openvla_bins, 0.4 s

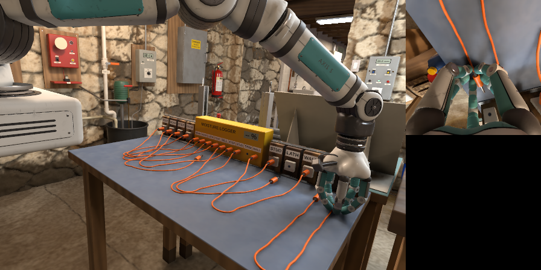R 335 175 604, -5 97 25, 50 -19 85, 24, tips 0 -17 147, 15 -5 147, 14 17 148, -13 16 148, -16 -5 147. Base. Camera 1074, 6 -97 -24

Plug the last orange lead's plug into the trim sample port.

128 128 128 128 128 128 6 128 134 126 120 131 124 120 118 124 130 124 124 133 130 124 128 128 128
